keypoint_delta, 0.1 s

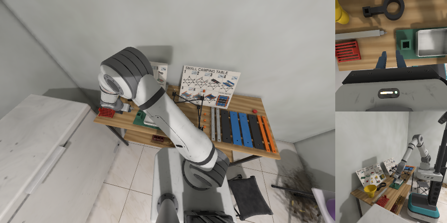R -288 658 450, 8 93 36, 98 0 -21, 26. Base. Camera 790, 0 83 55, 100 0 0

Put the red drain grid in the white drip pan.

R450491507494505487495505489 B500500500
